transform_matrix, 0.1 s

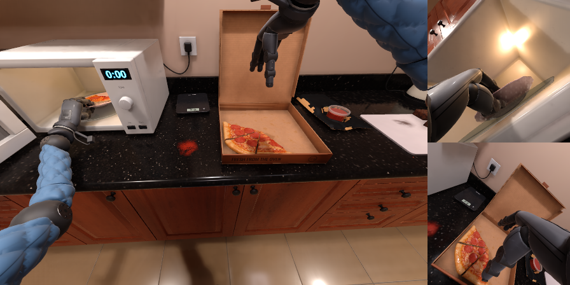R 577 -153 1186, 0 0 -100, 100 0 0, 96, tips 17 -13 122, 29 106 124, 6 107 125, -18 107 121. L 792 495 990, 93 3 -36, -37 3 -93, 0, tips 17 -39 123, 24 -53 124, 6 -52 124, -13 -52 120. Camera 161 -4 1319, 75 -4 -66, -5 -100 0
right matrix: 0.000 1.000 -0.003 0.577 1.000 0.000 -0.001 -0.153 -0.001 -0.003 -1.000 1.186; gripper: 0.096; thumb: 0.017 -0.013 0.122; index: 0.029 0.106 0.124; middle: 0.006 0.107 0.125; ring: -0.018 0.107 0.121
left matrix: 0.017 -0.365 0.931 0.792 -0.999 0.026 0.028 0.495 -0.035 -0.931 -0.365 0.990; gripper: 0.000; thumb: 0.017 -0.039 0.123; index: 0.024 -0.053 0.124; middle: 0.006 -0.052 0.124; ring: -0.013 -0.052 0.120

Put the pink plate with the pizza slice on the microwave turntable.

right matrix: 0.000 1.000 -0.002 0.577 1.000 0.000 -0.001 -0.153 -0.001 -0.002 -1.000 1.186
left matrix: 0.023 -0.431 0.902 0.792 -1.000 0.002 0.027 0.495 -0.013 -0.902 -0.431 0.984; thumb: 0.024 -0.076 0.102; index: 0.022 -0.032 0.113; middle: 0.006 -0.037 0.116; ring: -0.012 -0.048 0.118
